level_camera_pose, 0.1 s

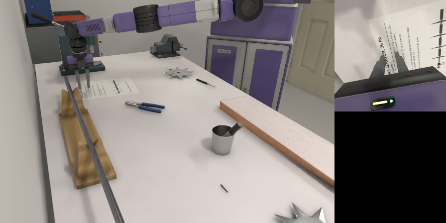R -393 514 1228, 0 100 0, 95 0 32, 30. Camera 541, 0 47 88, 100 -1 0
R402629557500600500595500532030

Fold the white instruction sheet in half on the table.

R402632557500600500595500532030
